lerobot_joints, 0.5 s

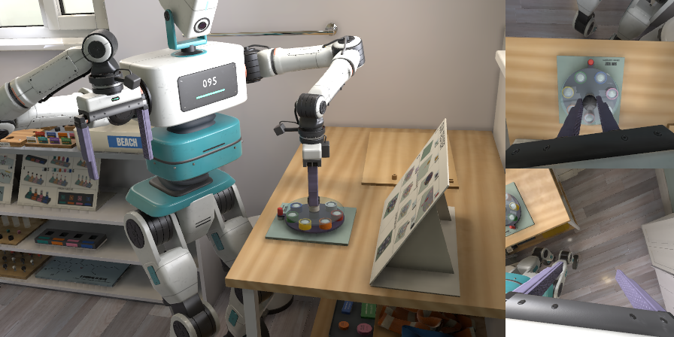R joints 170 83 -131 127 -58 115 -132, 262 -358 304, 0 0 -100, 0 -100 0, 128. L joints 99 31 -107 108 -86 76 116, 416 105 84, 0 0 -100, -64 77 0, 33. Torso joints 331. Base. Camera 1286 -889 748, -68 61 -40, 69 72 -7
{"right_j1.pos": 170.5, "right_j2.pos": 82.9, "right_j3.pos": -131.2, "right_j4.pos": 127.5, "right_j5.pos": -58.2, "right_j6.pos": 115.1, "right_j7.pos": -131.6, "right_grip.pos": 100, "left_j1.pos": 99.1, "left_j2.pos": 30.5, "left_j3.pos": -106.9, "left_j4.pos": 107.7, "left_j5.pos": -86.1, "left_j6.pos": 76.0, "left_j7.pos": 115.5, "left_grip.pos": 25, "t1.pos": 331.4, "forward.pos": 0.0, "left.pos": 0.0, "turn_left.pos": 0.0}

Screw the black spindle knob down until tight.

{"right_j1.pos": 170.4, "right_j2.pos": 83.1, "right_j3.pos": -131.2, "right_j4.pos": 127.6, "right_j5.pos": -58.3, "right_j6.pos": 115.1, "right_j7.pos": -131.6, "right_grip.pos": 100, "left_j1.pos": 99.0, "left_j2.pos": 30.3, "left_j3.pos": -107.0, "left_j4.pos": 107.6, "left_j5.pos": -86.1, "left_j6.pos": 75.9, "left_j7.pos": 83.9, "left_grip.pos": 18, "t1.pos": 332.2, "forward.pos": 0.0, "left.pos": 0.0, "turn_left.pos": 0.0}
